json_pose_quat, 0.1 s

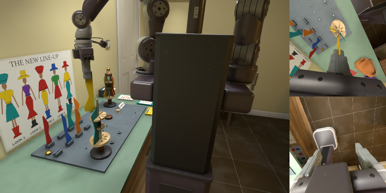R 303 -280 350, 0 0 -100, 0 -100 0, 94. L -64 428 432, 0 0 -100, -70 -72 0, 3. Base. Camera -712 -6 621, 90 24 -35, 26 -96 2
{"right": {"position": [0.303, -0.280, 0.350], "rotation": [0.000, -1.000, 0.000, 0.001], "gripper": 0.094}, "left": {"position": [-0.064, 0.428, 0.432], "rotation": [0.001, 0.927, -0.375, 0.000], "gripper": 0.003}, "base": [0.000, 0.000, 0.000]}

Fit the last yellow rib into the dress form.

{"left": {"position": [-0.064, 0.429, 0.429], "rotation": [0.001, 0.926, -0.377, 0.000], "gripper": 0.000}}
